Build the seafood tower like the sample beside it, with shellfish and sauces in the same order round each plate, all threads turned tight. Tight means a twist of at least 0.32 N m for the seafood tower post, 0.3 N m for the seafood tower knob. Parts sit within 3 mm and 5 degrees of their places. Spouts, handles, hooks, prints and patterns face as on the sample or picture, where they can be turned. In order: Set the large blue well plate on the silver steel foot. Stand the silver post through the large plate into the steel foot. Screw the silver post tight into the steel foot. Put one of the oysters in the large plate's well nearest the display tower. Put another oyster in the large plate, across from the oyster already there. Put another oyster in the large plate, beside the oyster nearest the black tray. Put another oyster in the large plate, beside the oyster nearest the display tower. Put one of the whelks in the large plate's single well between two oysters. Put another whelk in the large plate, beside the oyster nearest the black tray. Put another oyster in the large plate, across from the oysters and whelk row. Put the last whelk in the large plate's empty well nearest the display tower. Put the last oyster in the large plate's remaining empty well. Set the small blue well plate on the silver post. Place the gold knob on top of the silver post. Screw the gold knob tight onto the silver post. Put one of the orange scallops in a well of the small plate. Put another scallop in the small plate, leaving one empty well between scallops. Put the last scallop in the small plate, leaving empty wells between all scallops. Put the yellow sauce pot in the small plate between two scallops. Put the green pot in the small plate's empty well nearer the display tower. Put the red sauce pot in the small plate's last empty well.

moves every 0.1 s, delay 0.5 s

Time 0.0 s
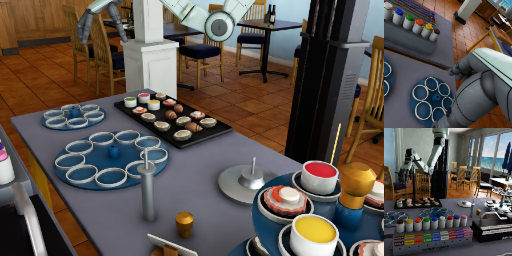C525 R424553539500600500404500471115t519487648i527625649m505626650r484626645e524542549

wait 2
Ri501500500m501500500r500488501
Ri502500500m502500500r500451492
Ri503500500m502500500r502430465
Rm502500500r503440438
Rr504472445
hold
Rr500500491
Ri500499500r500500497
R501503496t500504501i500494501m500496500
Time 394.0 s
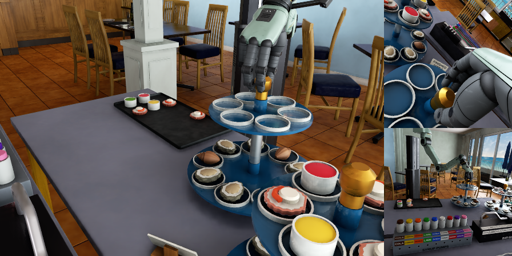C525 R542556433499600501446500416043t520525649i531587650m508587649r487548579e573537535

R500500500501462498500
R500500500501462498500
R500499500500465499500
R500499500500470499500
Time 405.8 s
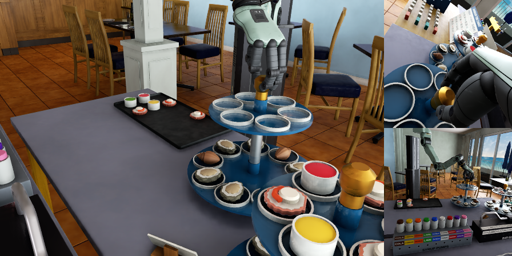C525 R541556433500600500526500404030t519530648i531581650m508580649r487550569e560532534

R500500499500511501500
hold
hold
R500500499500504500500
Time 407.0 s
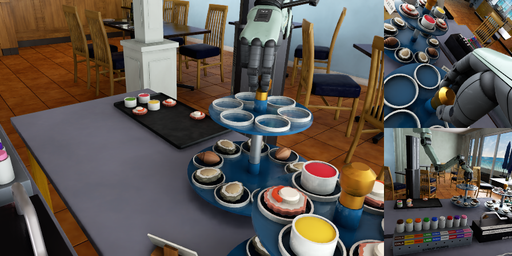C525 R542556433500600500455500411030t518531648i531580650m507579649r487552568e572537536

R499500499500531501500
R499500499501532500500
R499500499501532500500
R499500499501531500500
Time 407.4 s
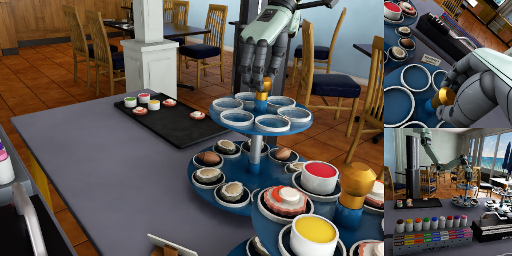C525 R542556433501600500422500438030t518531648i531580650m507579649r487552568e577535532

R499500499501531500500
R499500499501527500500
R499500500501521500500
R498500500501512500500t510537487i497481494
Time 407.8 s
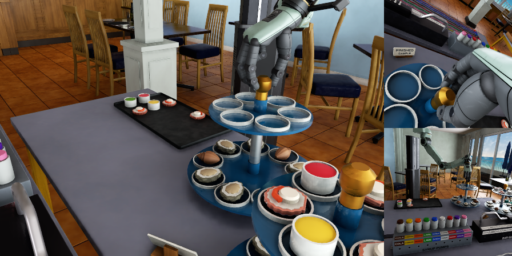C525 R542556433500600499403500475030t517531648i531580650m507579649r487552568e580528524

R498500501501505500500
R499500501
Rt513537487
Rt510528492i498486496m500487496
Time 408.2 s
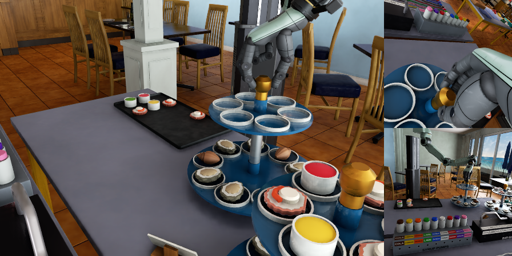C525 R542556433500600499403500526030t515531648i531580650m507580649r487552568e581514514

Rt503510498i499495499m500495499
Rt499500500i500501500m500501500
Rt499500500
Rt500500499i500501500m500501500
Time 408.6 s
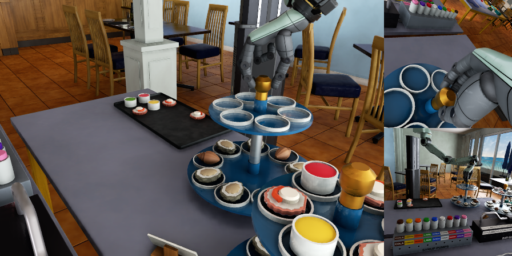C525 R542556433500600500407500536030t514531648i531579650m508580649r487552568e581510511

R499500501500500500500i500501500m500501500
Rt501499500i500503500m500503500
R500500500t503495500i500507500m500507500r500498503
Rt505496501i499505500m500505500r500497507
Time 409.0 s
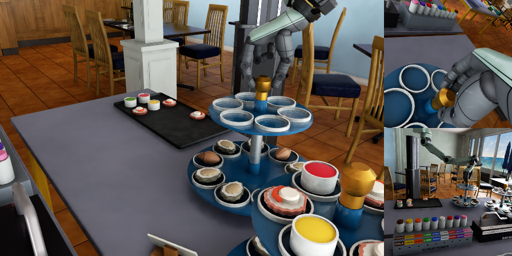C525 R542556433500600500407500536032t514529648i531580650m508581650r487552568e581509511

Rt506497501i499503500m500502500r500497508
Rt503500501r500498507
Rt501502500r500499505
Rt500502500
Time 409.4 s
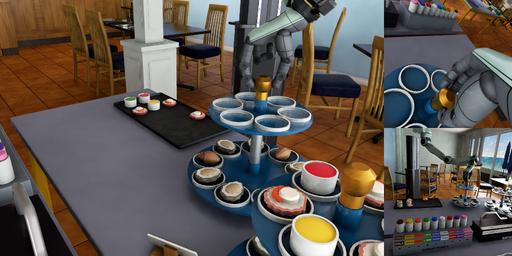C525 R541556433500600500407500536036t514527648i531582650m508583649r487552568e580510511

Rr500500502
hold
hold
R500500500500499500500
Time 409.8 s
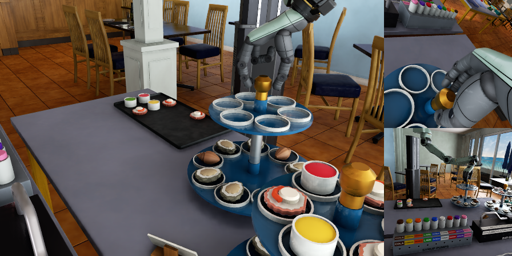C525 R541556433500600500407500536045t519523649i531587650m508587649r487549576e580509511

R500500500500498500500
R500500500500497500500
R500500500500496500500
R500500500500494500500
R500500500500490500500
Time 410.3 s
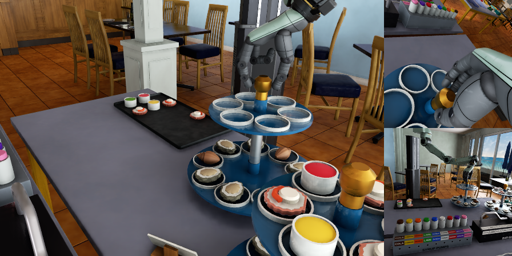C525 R541556433500600500407500536043t519525649i530587650m508587649r487548579e581509511

R500500501500482500500
R500500501500474500500
R500500501500467500500
R500500500500464500500
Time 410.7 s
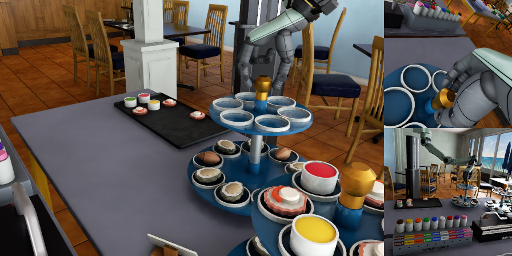C525 R541556433500600500405500531043t519525649i530587650m508587649r487548579e581511512

R500500500499462500500
R500500500499461500500
R500501500500460500500
R500501500500461500500
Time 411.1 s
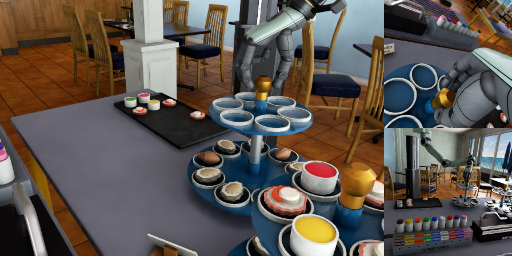C525 R542556433500600500400500498043t519525649i530587650m508587649r487548579e581521519

R500500500500462499500
R500500500500465499500
R499500500499472499500
R499500500499482499500
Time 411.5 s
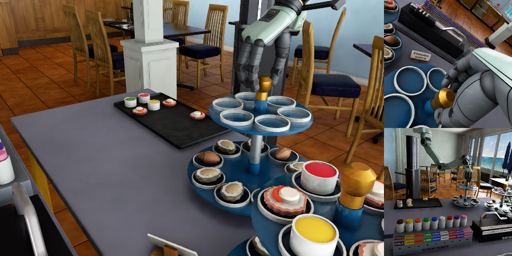C525 R542556433500600500414500449043t519525649i530587650m508587649r487548579e578533530

R500500500500492499500
hold
hold
R501500500500501500500t500502500i500498500m500499500
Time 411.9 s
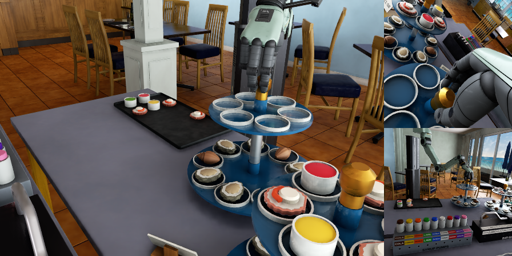C525 R542556433499600500461500408043t519525649i530587650m508587649r487548579e572537536

R500500500500502500500t500505500i500495500m500496500
R500500500500503500500
R500500500500503500500t500499500i500495500m500496500
R501500500500503500500t500499500i500495500m500496500
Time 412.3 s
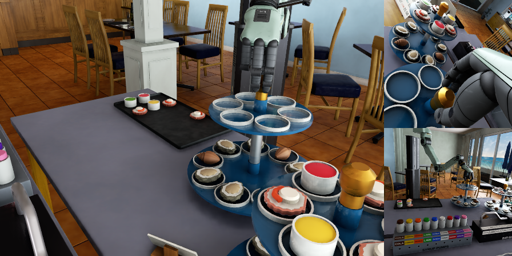C525 R541556433500600500472500404043t519525649i530587650m508587649r487548579e569537537

R500500500500504500500i500499500m500496500
R500500500500505500500i500501500m500496500
R500500501500507500500m500496500
R500500501500509500500t501508499i500495499m500498499
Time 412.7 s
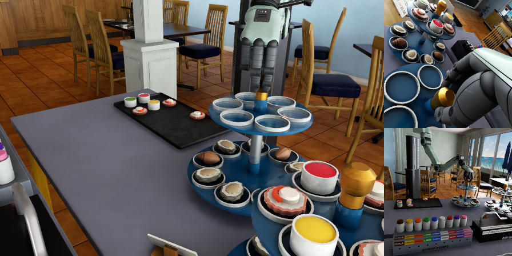C525 R541556433500600500469500405036t519527649i530582650m508583649r487548579e569537537

R501501500500509500500t502520496i499489498m500492497r500501497
R501501500500510500500t502520495i499489497r500500496
R500500500500511500500t503522494i499490497m500490496
R500500500501510500500t505525493i498488496m499488495r500500497
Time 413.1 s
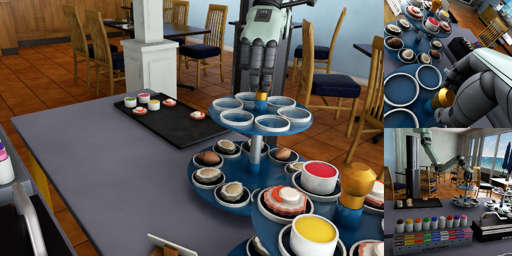C525 R541556433500600500463499407036t519526649i531582650m508580650r487548579e570537537

R500500500501510500500t507528492i498486496m499486495r500500497
R499500500500511500500t508532490i497485495m499485494r500500497
R499500501500511500500t510535488i497483495m499483493r500501497
R499500501500511501500t511537487m499482493r500501497
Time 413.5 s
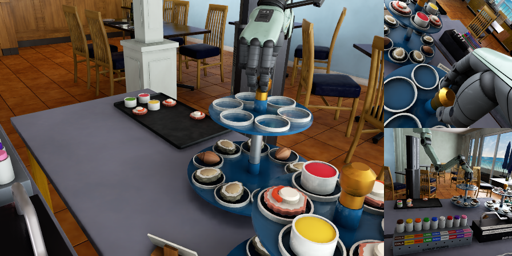C525 R542556433500600499449499414031t517529648i531579650m508579650r487549576e572538536

R499500500500510501500r500501497
R499500500500507500500t512537487i497483494m499482492r500501497
hold
Rt514537487r500501498
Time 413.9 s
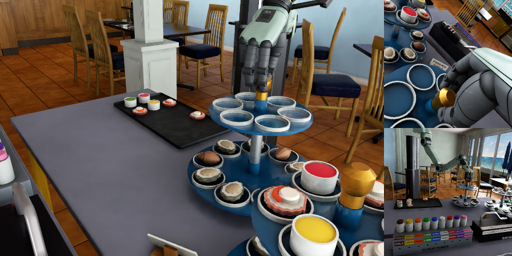C525 R542556433500600500437500423030t514530648i531578649m508579649r487548573e574537535

hold
Rt511528492i497487496m499486495r500501499
Rt504510498i499495499m500495498r500500501
Rt500499500i500501500m500501500
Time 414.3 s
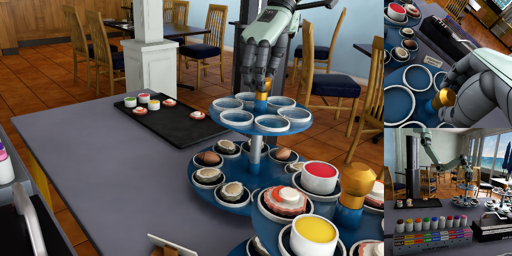C525 R542556433500600499429499430029t514530648i531578650m508580649r487550569e576536534

R499500501r500499501
Ri500501500m500501500
Rt501500500i500501500
Rt500498500i500503500m500503500
Rt502495500i499508500m500506500r500499503
Rt505496500i499509500r500499506
Rt505498500i499505500r500499507
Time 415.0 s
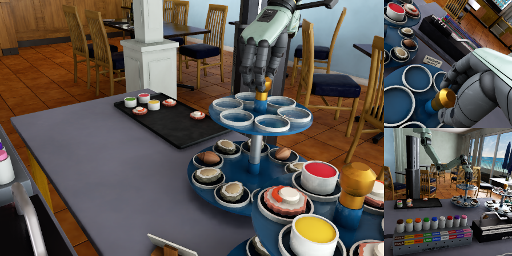C525 R542556433500600499428499431034t513527648i532579650m508581650r487550569e576536534

Rt504501500r500499507
Ri500499500r500499505
hold
Rr500500502
hold
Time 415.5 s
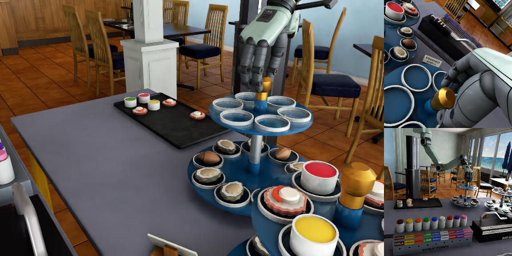C525 R541556433500600500428499431044t515523648i531587650m508586650r487549571e576536534

R500498500t500498500i500503500m500503500
R500493500t500494500i500506500m500506500
R500488500t500491500i500509500m500509500
R499484501t500489500i500510500m500511500
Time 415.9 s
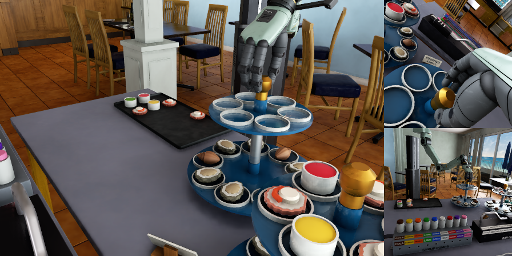C525 R541556433500600500428499431044t519524648i531587650m508587650r487548579e576536534

R497484503501499500500t501490500i500510500m500510500
R492490510500496500500
R485497518500492500500
R478505528500489500500
R472511535500487499500
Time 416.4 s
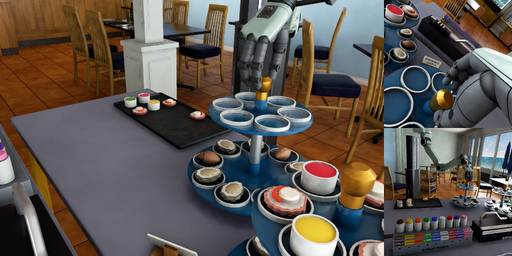C525 R541554433500600499428499431055t519519648i531593650m508593650r487548580e576535533

R472516539501485499500
R475520542501484500500
R479523545500484500500
R483524546500485500500
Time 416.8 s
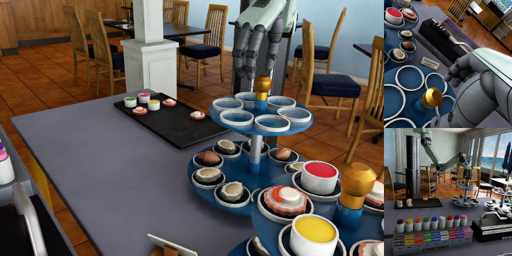C525 R538549437499600500433499426074t520510648i531603650m508603650r487548580e573536535

R486525546500485500500
R487527546501484500500
R489528546501484500500
R491527545501485499500
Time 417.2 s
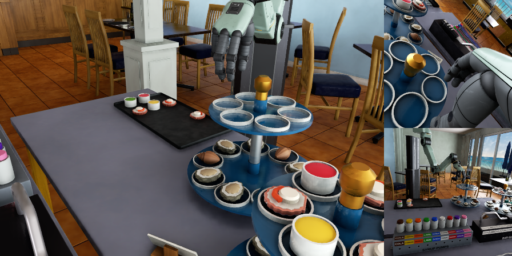C525 R527554452500600500448500414074t520510648i531603650m508603650r487548580e567545549

R492528546501485499500
R492528546501485500500
R493528546501485500500
R493528546501485500500
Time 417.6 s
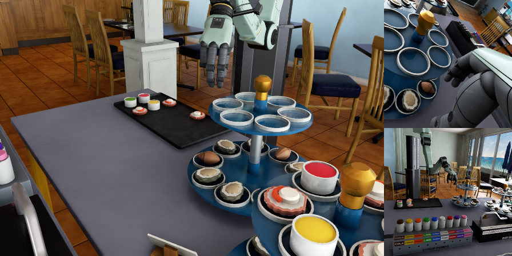C525 R519567475499600499474499404074t520509648i531603650m508603650r487548580e566553567

R492528546501484500500
R492528546501484500500
R493528546501485500500
R493529546501485500500
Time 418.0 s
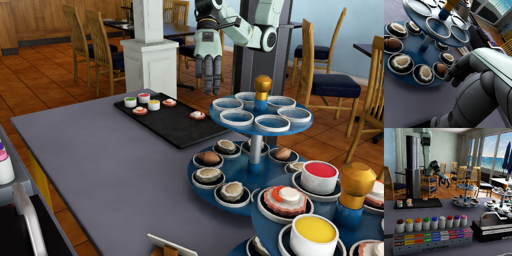C525 R516580496500600499497499400074t520509648i531603650m508603650r487548580e569557580

R493529545502485500500
R493528544502485500500
R494526538501487500500
R495524530501490500500
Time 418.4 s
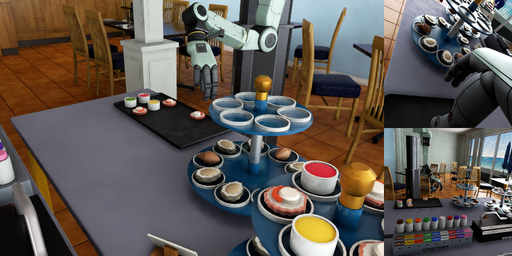C525 R512592517500600499522499402074t520509648i531603650m508603650r487548580e571559589

R497520520502493500500
R498514511
R499507504
R499502501501499501500
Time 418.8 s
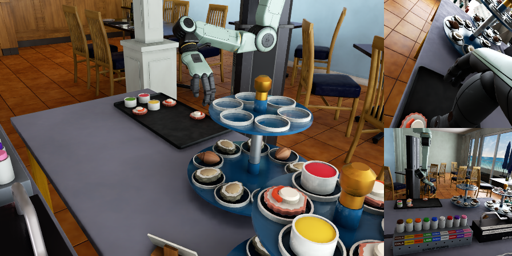C525 R509605537500600499543499410074t520509648i531603650m508603650r487548580e571559593

R500500500
hold
R500501499t500504500i500498500m500498500
R499505499t500507500i500494500m500495500
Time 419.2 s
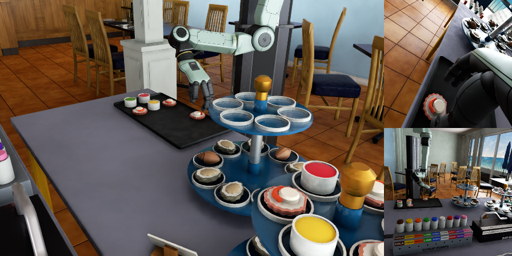C525 R508614546500600499553499415074t520509648i531603650m508603650r487548580e570559594

R498510499
R498515499t499505500i500495500m500495500
R499517499t499504500i500495500m500495500
R500514500i500495500m500495500
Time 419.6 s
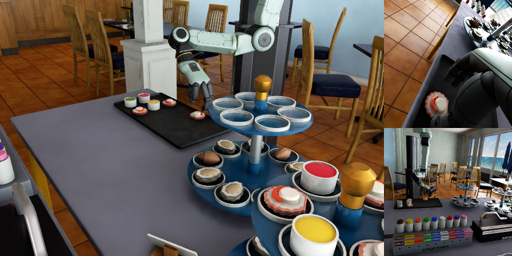C525 R508614547500600500554500416074t520509648i531603650m508603650r487548580e570559594

R500510500t500504500i500495500m500495500
R500505500i500495500m500495500
Rt500499500i500495500m500495500
Rt500501500i500499500m500499500
